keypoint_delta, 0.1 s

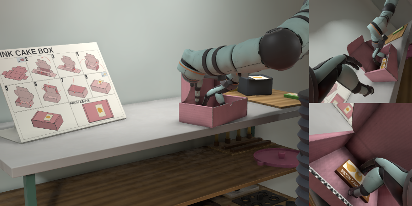R 201 368 1622, 0 100 0, -75 0 66, 55, tips 13 6 105, 18 73 106, 3 72 106. L 124 255 1448, 5 87 50, 2 50 -87, 61, tips 13 -2 104, 18 -76 105, 4 -77 105. Base. Camera 385, 0 20 98, 100 2 0

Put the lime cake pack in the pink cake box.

R500500500509500493491500508t500494500i500505500m500507500 L500500500500502496500498504t500501500i500500500m500500500
